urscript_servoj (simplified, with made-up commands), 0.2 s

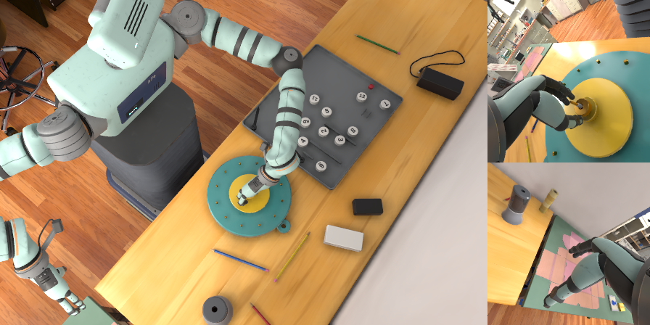R joints 126 141 -95 131 -121 88 -169, 361 -482 262, 1 0 -100, 94 -34 0, 81, tips 13 -10 103, 18 89 104, 3 90 105. L joints 87 41 -74 85 130 -68 -35, 511 -1 59, 0 0 -100, 27 96 0, 31, tips 11 -17 104, 19 -61 105, 4 -60 105. Torso joints 157. Base. Camera 718 -310 1198, -23 31 -92, 79 61 1
right: servoj([2.2012, 2.4678, -1.6605, 2.2885, -2.1131, 1.5380, -2.9561])
right: rq_move(0)
right: set_thumb([0.013, -0.010, 0.103])
right: set_index([0.018, 0.089, 0.104])
right: set_middle([0.003, 0.090, 0.105])
left: servoj([1.5215, 0.7130, -1.2916, 1.4805, 2.2684, -1.1843, -0.6194])
left: rq_move(158)
left: set_thumb([0.011, -0.017, 0.104])
left: set_index([0.019, -0.061, 0.105])
left: set_middle([0.004, -0.060, 0.105])
set_torso([0.157])
set_base([0.000, 0.000, 0.0000])

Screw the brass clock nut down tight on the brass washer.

right: servoj([2.2015, 2.4695, -1.6612, 2.2861, -2.1113, 1.5365, -2.9596])
left: servoj([1.5218, 0.7130, -1.2936, 1.4835, 2.2633, -1.1818, -0.6148])
left: rq_move(114)
left: set_thumb([0.015, -0.005, 0.104])
left: set_index([0.020, -0.062, 0.105])
left: set_middle([0.005, -0.062, 0.106])
set_base([0.000, 0.000, -0.0003])
